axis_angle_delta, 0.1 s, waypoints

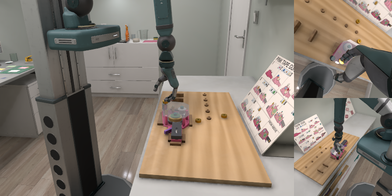R 374 114 115, -59 0 -81, 81 0 -59, 50, tips 15 14 124, 23 78 125, 6 79 125. Base. Camera 771 -843 493, -41 84 -36, 90 43 -3

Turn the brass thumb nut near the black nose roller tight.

position: 0.3 1.3 -0.4; rotation: 0.00 0.01 -1.00 43.8; gripper: 6.0; thumb: 0.0 -0.1 0.0; index: 0.2 1.2 0.0; middle: 0.1 0.7 0.2
base: 0.0 0.0 -0.1
